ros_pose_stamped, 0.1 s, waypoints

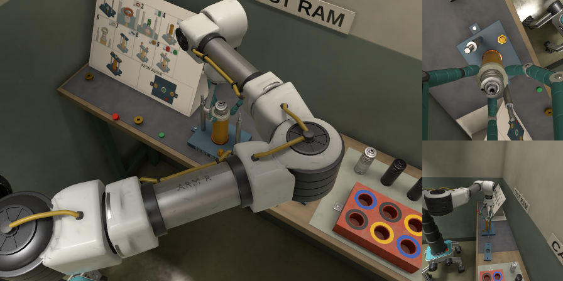R 545 -321 145, 0 1 -100, -25 97 1, 44, tips 0 -30 199, 24 14 199, -25 14 199. Base. Camera -74 -487 938, 54 17 -82, 29 -96 0
pose: {position: {x: 0.5453, y: -0.3212, z: 0.1449}, orientation: {x: -0.126, y: 0.992, z: 0.006, w: 0.000}}
gripper: {position: 0.0443}
thumb: {thumb_x: 0.0000, thumb_y: -0.0295, thumb_z: 0.1986}
index: {index_x: 0.0236, index_y: 0.0144, index_z: 0.1988}
middle: {middle_x: -0.0250, middle_y: 0.0138, middle_z: 0.1988}
base: {forward: 0.0000, left: 0.0000, turn_left: 0.000}

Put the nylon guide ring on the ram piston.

pose: {position: {x: 0.5453, y: -0.3212, z: 0.1449}, orientation: {x: -0.140, y: 0.990, z: 0.006, w: 0.000}}
gripper: {position: 0.0464}
thumb: {thumb_x: 0.0000, thumb_y: -0.0305, thumb_z: 0.1986}
index: {index_x: 0.0248, index_y: 0.0155, index_z: 0.1989}
middle: {middle_x: -0.0263, middle_y: 0.0148, middle_z: 0.1989}
base: {forward: 0.0001, left: -0.0001, turn_left: 0.000}
